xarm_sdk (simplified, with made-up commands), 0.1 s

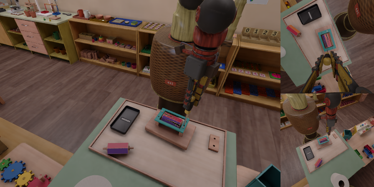R 424 138 938, -1 -1 -100, -94 34 0, 24. Camera 853 170 1312, -67 -36 -65, -47 88 0
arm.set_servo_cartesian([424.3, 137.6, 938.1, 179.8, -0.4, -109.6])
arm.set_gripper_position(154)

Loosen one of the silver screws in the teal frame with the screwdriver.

arm.set_servo_cartesian([422.7, 139.5, 937.4, 180.1, 0.0, -140.6])
arm.set_gripper_position(98)
